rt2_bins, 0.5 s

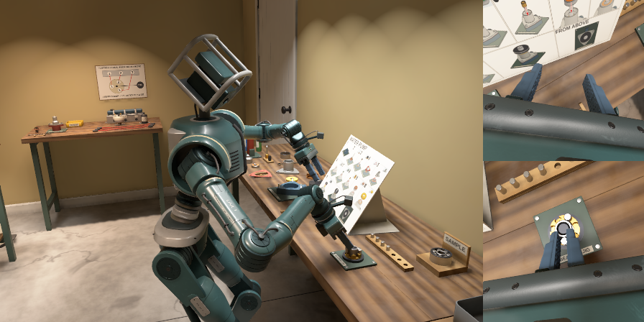R 495 -157 59, 58 12 -81, 19 -98 -1, 11. L 429 190 164, 51 -19 -84, -37 -93 -1, 63. Base. Camera 302 -1280 676, -11 95 -29, 99 11 -3

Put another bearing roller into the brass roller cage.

0 128 128 124 128 128 128 237 128 128 128 128 128 128 108 128 128 128
